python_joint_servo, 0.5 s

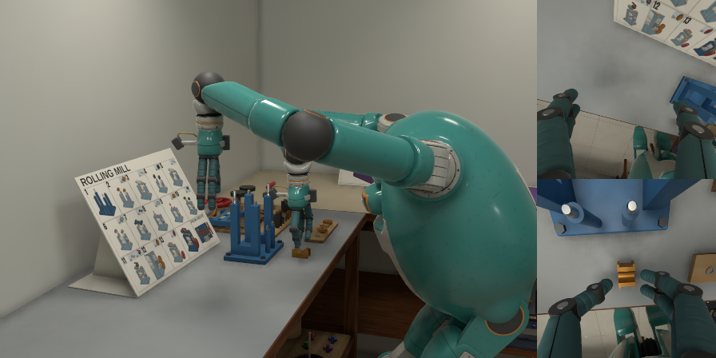R joints 114 44 -80 123 -86 84 29, 345 -25 852, -4 -3 -100, -26 -96 4, 38, tips 0 -28 145, 12 27 147, -12 27 146. L joints 122 71 -72 90 -74 102 -41, 536 230 1029, 0 0 -100, 0 -100 0, 126, tips 0 75 145, 12 -74 147, -12 -74 147. Torso joints 392. Base. Camera 313 1592 1369, 7 -97 -22, -100 -7 -1
right.servo_j([1.991, 0.769, -1.399, 2.153, -1.500, 1.474, 0.503])
right.gripper.move(0.038)
right.move_thumb(0.000, -0.028, 0.145)
right.move_index(0.012, 0.027, 0.147)
right.move_middle(-0.012, 0.027, 0.146)
left.servo_j([2.130, 1.231, -1.261, 1.566, -1.291, 1.787, -0.717])
left.gripper.move(0.126)
left.move_thumb(0.000, 0.075, 0.145)
left.move_index(0.012, -0.074, 0.147)
left.move_middle(-0.012, -0.074, 0.147)
torso.move(0.392)
base.move(0.000, 0.000, 0.000)

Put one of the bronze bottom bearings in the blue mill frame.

right.servo_j([1.961, 0.753, -1.424, 2.150, -1.546, 1.459, 0.510])
